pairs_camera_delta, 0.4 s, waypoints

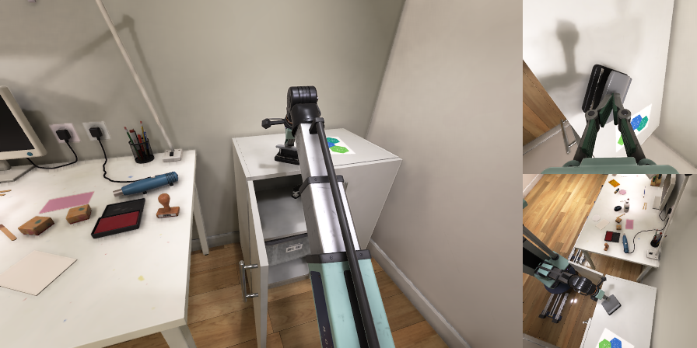R 103 -113 759, -3 42 91, -3 -91 41, 8. Base. Head 2 31. Camera 722, 0 -86 -51

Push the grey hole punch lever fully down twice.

position x=+2 y=-18 z=-2 rotation rx=-1.8 ry=+0.6 rz=-1.0 grip=-6 | base forward=+0 left=+0 turn_left=+0.0
